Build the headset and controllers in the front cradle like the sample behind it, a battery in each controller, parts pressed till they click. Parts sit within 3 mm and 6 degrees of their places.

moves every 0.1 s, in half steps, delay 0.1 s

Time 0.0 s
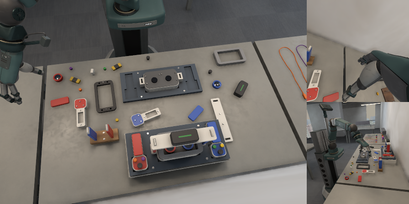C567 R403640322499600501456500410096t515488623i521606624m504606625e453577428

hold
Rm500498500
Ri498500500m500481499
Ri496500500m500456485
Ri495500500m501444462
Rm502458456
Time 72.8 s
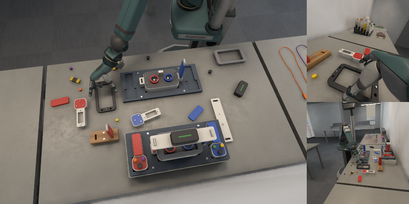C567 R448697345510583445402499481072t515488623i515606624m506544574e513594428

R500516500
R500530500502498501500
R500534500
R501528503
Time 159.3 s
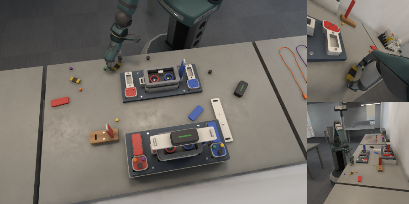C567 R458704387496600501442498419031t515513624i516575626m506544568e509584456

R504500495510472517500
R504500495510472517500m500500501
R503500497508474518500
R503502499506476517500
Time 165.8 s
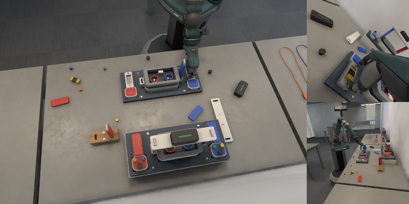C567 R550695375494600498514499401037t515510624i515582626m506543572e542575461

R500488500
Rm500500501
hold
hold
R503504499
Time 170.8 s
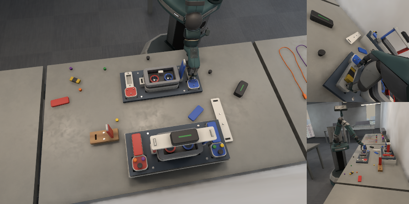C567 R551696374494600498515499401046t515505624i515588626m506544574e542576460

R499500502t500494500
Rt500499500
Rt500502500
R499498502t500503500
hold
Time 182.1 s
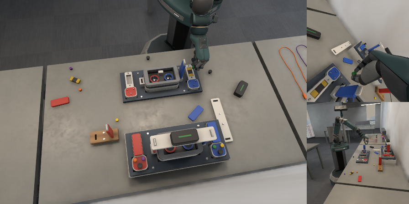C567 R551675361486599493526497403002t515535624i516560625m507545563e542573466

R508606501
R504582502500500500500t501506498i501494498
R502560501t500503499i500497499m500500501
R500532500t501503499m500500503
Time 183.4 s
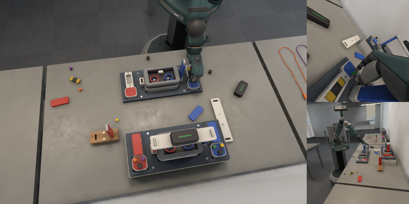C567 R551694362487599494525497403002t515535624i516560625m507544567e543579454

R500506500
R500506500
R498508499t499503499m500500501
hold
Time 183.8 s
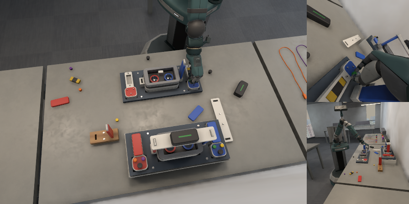C567 R551695362487599494525497403002t515535624i516560625m507544567e543580452

R499502502
hold
hold
R500498500t501502499i501497499
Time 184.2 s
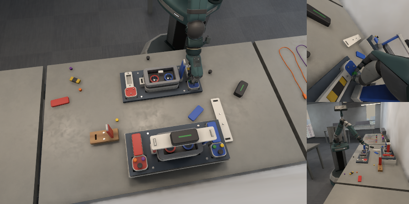C567 R551695362487599494525497403002t514535624i516560625m507544568e543580452

Rt500501500i500499500
Rt500499500i500501500
R500498500t500497500i499503500
R499488502t500495500i500505500
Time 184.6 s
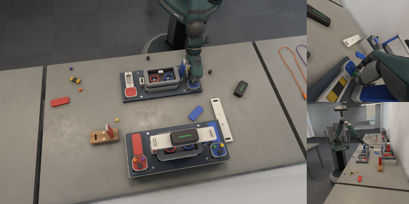C567 R551695362487599494525497403004t514533624i516561625m507544568e543580453

R498480506502500501500t501484500i500516500m500500502
R497482514508500501500i500514500m500500505
R494488519513500501500
R494494521513500501500m500500504
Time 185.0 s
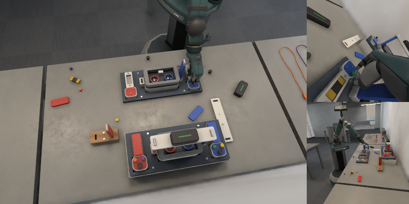C567 R551692364486599498525501403024t515520624i515575625m507543571e543578456

R494496521513500501500
R495498517511500500500
R496500509506500500500
R498506504
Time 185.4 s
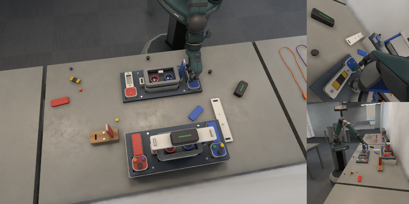C567 R550691368486599505525509403027t515517624i515577625m507543574e542577457

R499514502
R500526504
R498540510
R497548512
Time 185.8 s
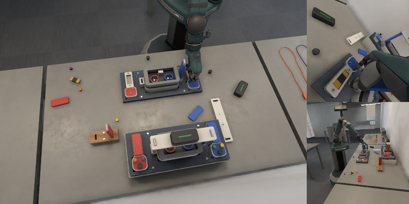C567 R550693368486599503525507403027t515517624i515575624m507543574e542577456

R497550514
R495536511i501502502
R495518507i501502503
R495504502i502502503
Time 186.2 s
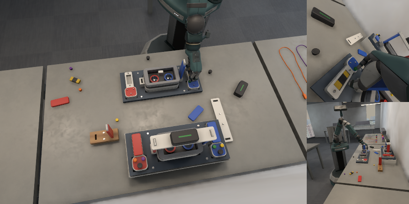C567 R550693368486599501524505403027t515517624i514576624m507543574e542577457

R496492500
R496492498
hold
Ri499499499
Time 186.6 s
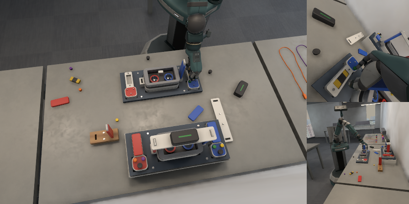C567 R549692368486599505525509403028t515517624i516578626m507543574e542577457

hold
R501500498500500500500t500506500i499493499
R503504488494500500500t500511501i500489500
R507508477487498499500t501510499i502489498
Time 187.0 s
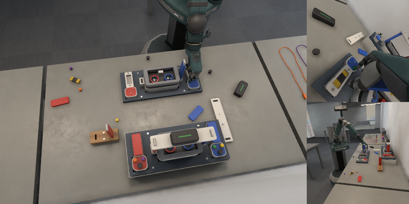C567 R550692367486599504525507403020t515522624i515571625m507543574e542577457

R509508471483498500500t500502500i500496500
R508506471483498500500t500504499i500495499
R505508483489500500500t501519495i502482495m500500498
R503512493t500502500i500499500m499500501
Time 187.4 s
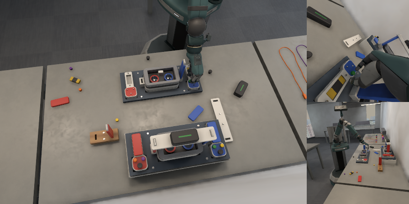C567 R551693362486599494526498403011t515527624i515565625m507543574e543579453

R500512500498500499500t501509498i501492498m499500500
R500510500t499491503i498510503m500500502
R500508500t500492502
Rt500490502i499509502
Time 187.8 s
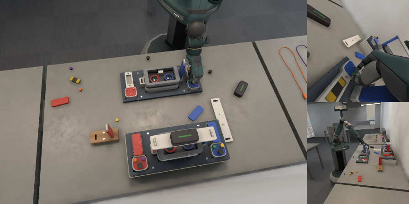C567 R551695361486599493526497403004t515533623i516560624m506543574e543580452

Rt500495501i500503501
Ri500501500
Rt500506500i500495500
Ri500494500
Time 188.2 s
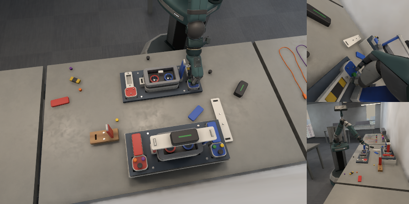C567 R551695361486599493526497403012t515527625i515565625m507543575e543580452

R498504499t500507500
Rt500505500i500494500
R500504500t500505500i501494500
Rt500501500
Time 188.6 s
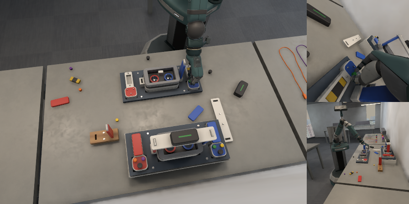C567 R551695361486599493526497403003t515533625i516559626m507543575e543580452

Rt501505498i501496498m500500499
Rt501509497i501492497m500500497
Rt502513496i502490496
R500500500m500500497
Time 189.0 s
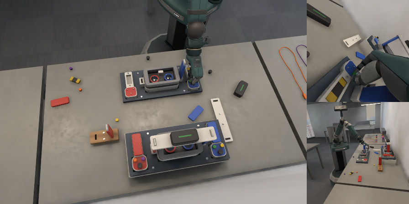C567 R551696361486599493526497403002t515534624i516558626m507544572e543580452

R500498500i502489496m500500497
R500496500m500500497
Rt501508498i500492498m500500497
Rt501505499i500495499m500500497
Rm500500497
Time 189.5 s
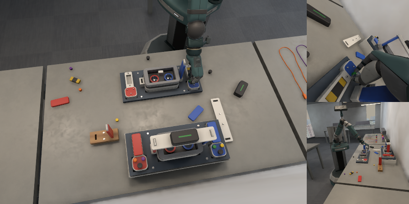C567 R551695361486599493526497403002t515534625i516558626m507544568e543580452

R500500500t501504499i501496499
R500502500t500502499i500499499m500500501
R500506500t500499500i500501500
Rt500497500i499503500
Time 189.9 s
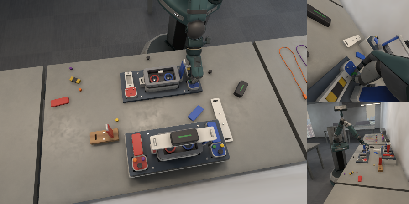C567 R551695361486599493526497403003t515533625i516558626m507544567e543580452

R499500502t500495500i499505500
R499480502t500483500i499518499m500500502
R497456497t501481499i500515499
R492444477500502500500t500490500m500500502
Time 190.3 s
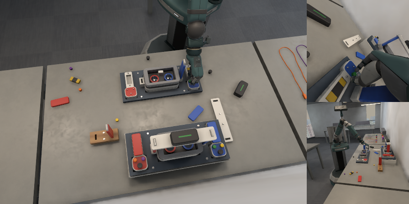C567 R551691361486599493526497403023t515520625i515572625m507544569e543578455

R485446453501506498500t500499500i500502500m500500504
R470460421502510496500
R456470396502514496500m499500503
R443478386500516496500
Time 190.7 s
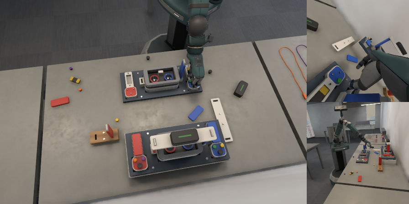C567 R547683349487599495520497402026t515518625i515575625m507544573e541582449

R435480389500518496500
R423480397498518495500m500500501
R412482404497520497500
R400484416498520495500
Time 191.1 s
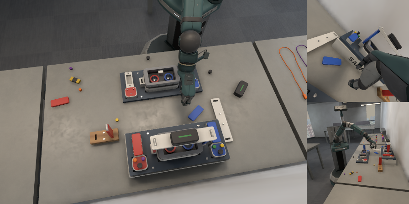C567 R530678324490599497505497400025t515518625i515575625m506544574e536593436

R391484429498522495500
R382486445498524495500
R377488458498524495500
R371490473497524497500
